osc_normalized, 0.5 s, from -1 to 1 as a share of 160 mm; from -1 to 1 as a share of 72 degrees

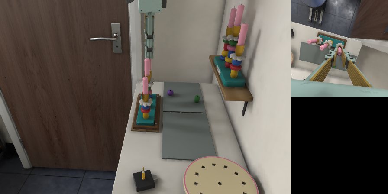R 653 625 247, 0 0 -100, -13 99 0, 19. Base. Camera 711 -254 599, -7 84 -54, 100 8 -1

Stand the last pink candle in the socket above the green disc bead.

[-0.004, 0.006, -0.085, 0.000, 0.000, 0.000, 0.85, 0.000, 0.000, 0.000]
